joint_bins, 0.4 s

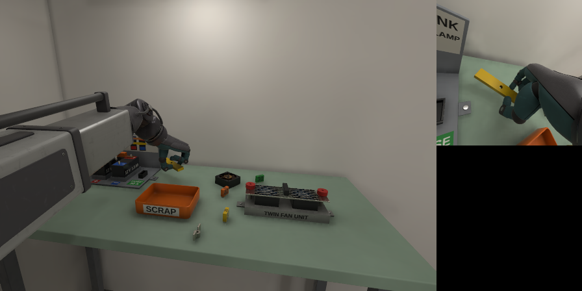R joints -11 95 146 -28 -62 51, 788 80 885, 13 2 -99, 84 -53 10, 2, tips 18 31 104, 18 63 105, 7 33 71, -8 29 65, -17 31 57. Torso joints 515. Base. Camera 172 -242 1157, 92 27 -27, 29 -96 2

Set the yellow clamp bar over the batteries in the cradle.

114 129 97 136 179 99 0 128 128 128 128 128 128 128 128 128 128 128 128 128 128 128 128 128 128 128
